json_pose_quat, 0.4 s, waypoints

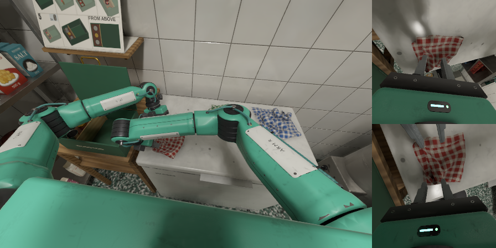R 435 220 65, 30 -25 -92, -11 -97 23, 36. L 538 199 67, -36 -31 -88, -13 -92 38, 36. Base. Head 9 52. Camera 131 14 653, 61 9 -79, 15 -99 0
{"right": {"position": [0.435, 0.220, 0.065], "rotation": [0.122, 0.979, -0.038, 0.158], "gripper": 0.036}, "left": {"position": [0.538, 0.199, 0.067], "rotation": [0.179, 0.965, -0.096, -0.167], "gripper": 0.036}, "base": [0.000, 0.000, 0.000], "head": [0.150, 0.901]}

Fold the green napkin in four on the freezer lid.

{"right": {"position": [0.443, 0.084, 0.106], "rotation": [0.023, 0.988, 0.043, 0.144]}, "left": {"position": [0.575, 0.169, 0.101], "rotation": [0.028, 0.974, -0.193, -0.119]}}
